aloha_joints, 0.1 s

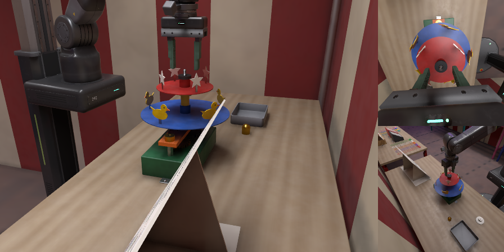R joints 10 40 74 0 66 -109, 586 -161 264, 0 0 -100, -99 -16 0, 56. Torso joints 497. Base. Camera 959 -911 426, -40 83 -38, 90 43 -1
[0.179, 0.695, 1.295, 0.003, 1.155, -1.909, 0.50, 0.497, 0.000, 0.000, 0.000]

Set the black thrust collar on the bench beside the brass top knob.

[0.180, 0.720, 1.318, -0.001, 1.105, -1.908, 0.50, 0.498, 0.000, 0.000, 0.000]
